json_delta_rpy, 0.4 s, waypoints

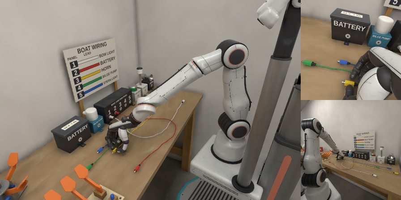R 480 412 820, -9 39 -92, 100 3 -8, 7, tips 24 46 155, 25 85 157, 9 62 105, -14 57 94, -30 56 84. Base. Camera -109 814 1459, 58 -67 -46, -77 -64 -3

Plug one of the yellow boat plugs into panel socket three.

{"arm": {"position": {"x": -0.2, "y": -0.1, "z": -0.4}, "rotation": {"roll": -0.1, "pitch": 0.0, "yaw": 0.0}, "grip": 0.00, "thumb": {"thumb_x": 0.0, "thumb_y": 4.6, "thumb_z": 0.0}, "index": {"index_x": 0.2, "index_y": -9.0, "index_z": 0.1}, "middle": {"middle_x": -0.1, "middle_y": 0.1, "middle_z": 0.2}, "ring": {"ring_x": -0.1, "ring_y": 0.1, "ring_z": 0.2}, "little": {"little_x": 0.1, "little_y": 0.3, "little_z": -0.4}}}
